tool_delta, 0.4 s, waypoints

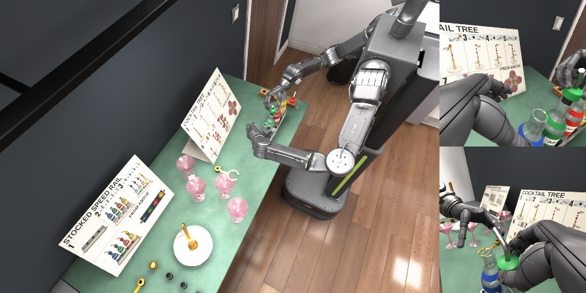R 234 982 851, -6 67 -74, -99 -15 -5, 23, tips 13 20 104, 20 54 105, 5 58 105, -8 35 47, -18 35 43. L 166 1004 745, 50 64 59, 76 0 -65, 81, tips 13 11 103, 17 -89 104, 3 -90 105, -10 -90 102, -24 -88 86. Base. Camera 1205, -2 84 54, 100 3 0

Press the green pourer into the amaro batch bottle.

R491499508500500500484t502530488i498489496m500482492r500500500l501499501 L500500500t500500500i500500500m500500500r500500500l500500500 B500500500
